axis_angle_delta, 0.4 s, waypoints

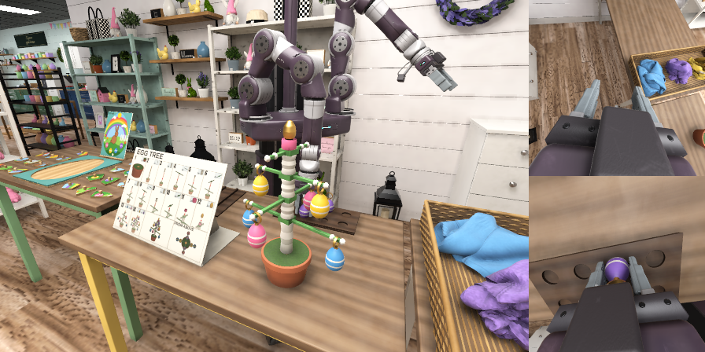R 278 -74 790, 13 -12 -98, -71 -70 -1, 43. L 352 412 1224, 68 30 -67, 41 -91 1, 60. Base. Camera 1042 -483 1269, -88 29 -36, 32 95 -1

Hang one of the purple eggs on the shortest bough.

right position: 0.0 0.0 0.6; gripper: 2.9
left position: 0.0 0.0 0.0; rotation: 0.58 0.12 -0.81 0.4
base: 0.0 0.0 0.0
